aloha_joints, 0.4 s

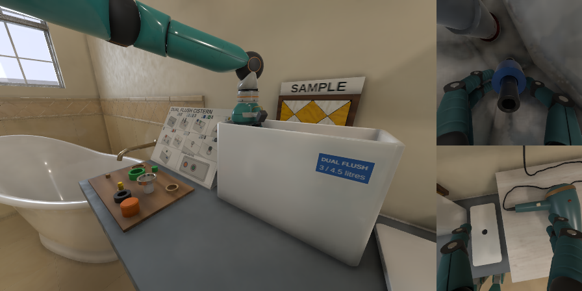R joints 119 89 -91 132 -100 71 -17, 457 -247 1115, 58 -1 -81, -2 -100 0, 126, tips 0 -75 146, 12 74 147, -12 74 147. L joints 93 67 -90 84 101 -74 6, 528 312 925, 1 -1 -100, -88 48 -1, 49, tips 0 34 145, 12 -32 146, -12 -32 146. Torso joints 478. Base. Head 46 17. Camera 173 67 1078, 67 68 -30, 72 -70 0
[1.621, 1.176, -1.575, 1.465, 1.761, -1.295, 0.097, 0.39, 0.000, 0.034, 0.145, 0.012, -0.032, 0.146, -0.012, -0.032, 0.146, 2.072, 1.555, -1.589, 2.301, -1.746, 1.232, -0.296, 1.00, 0.000, -0.075, 0.146, 0.012, 0.074, 0.147, -0.012, 0.074, 0.147, 0.478, 0.000, 0.000, 0.000, 0.798, 0.300]

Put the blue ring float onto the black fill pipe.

[1.620, 1.177, -1.576, 1.466, 1.759, -1.292, 0.098, 0.45, 0.000, 0.037, 0.145, 0.012, -0.036, 0.146, -0.012, -0.036, 0.146, 2.073, 1.556, -1.588, 2.302, -1.746, 1.233, -0.296, 1.00, 0.000, -0.075, 0.146, 0.012, 0.074, 0.147, -0.012, 0.074, 0.147, 0.478, 0.000, 0.000, 0.000, 0.795, 0.300]
